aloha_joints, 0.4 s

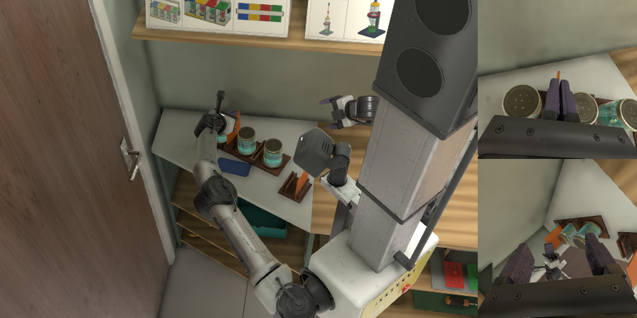R joints 134 77 -121 131 -110 55 156, 486 -328 222, 75 18 -64, -67 15 -73, 78. L joints 102 0 -125 44 3 35 -72, 737 -98 157, 30 -82 -49, -94 -34 0, 2. Torso joints 235. Base. Camera -293 626 1540, 49 -36 -79, -62 -79 -3
[1.776, 0.002, -2.180, 0.763, 0.052, 0.619, -1.259, 0.02, 2.336, 1.343, -2.115, 2.278, -1.927, 0.967, 2.723, 0.83, 0.235, 0.000, 0.000, 0.000]

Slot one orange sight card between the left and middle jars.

[1.733, 0.003, -2.165, 0.755, 0.040, 0.603, -1.287, 0.00, 2.336, 1.343, -2.115, 2.278, -1.928, 0.968, 2.723, 0.83, 0.235, 0.000, 0.000, 0.000]
